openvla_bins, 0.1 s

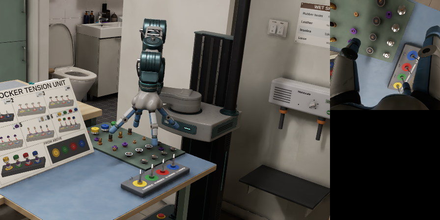R -72 80 1670, -9 95 31, 40 32 -86, 160, tips 0 -93 158, 124 0 138, 0 93 158, -124 0 138. Base. Camera 722, 9 -95 -31

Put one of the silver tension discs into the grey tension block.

128 133 129 128 128 128 239 128 134 128 128 128 128 128 122 128 128 128 128 128 128 128
